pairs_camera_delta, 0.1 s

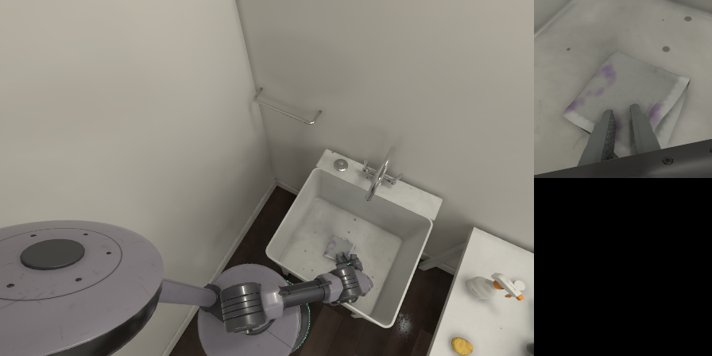R 378 397 1451, -7 -19 98, 96 -29 1, 22. Camera 2093, -12 -43 -89

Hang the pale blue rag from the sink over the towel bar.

position x=+0 y=+2 z=+1 rotation rx=-0.1 ry=+0.4 rz=-0.2 grip=-10
